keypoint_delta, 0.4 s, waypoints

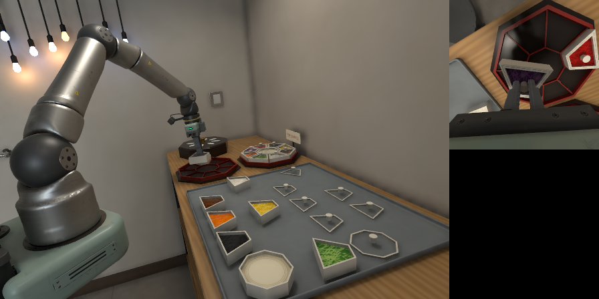R -138 273 1024, 9 100 -1, 8 0 100, 14. Camera 1208, -3 26 96, 99 12 0

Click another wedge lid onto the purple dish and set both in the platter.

R443510588498499511503499482
